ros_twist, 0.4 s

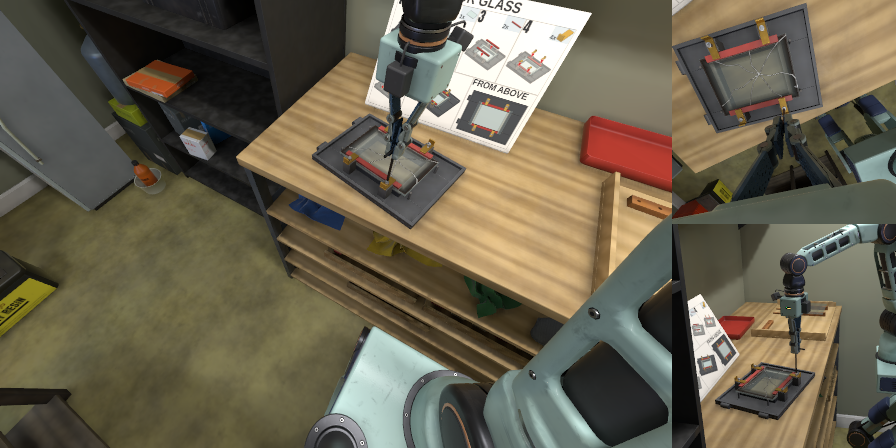R 380 273 1031, -1 0 -100, -22 -98 1, 4. Base. Head 30 58. Camera -21 170 1392, 46 27 -85, 51 -86 0

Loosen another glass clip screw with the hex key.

twist: {linear: {x: -0.004, y: -0.002, z: 0.001}, angular: {x: 0.00, y: -0.02, z: -2.05}}
gripper: {position: 0.000}
cmd_vel: {linear: {x: 0.000, y: 0.000}, angular: {z: 0.000}}
head: {pan: 0.00, tilt: 0.00}
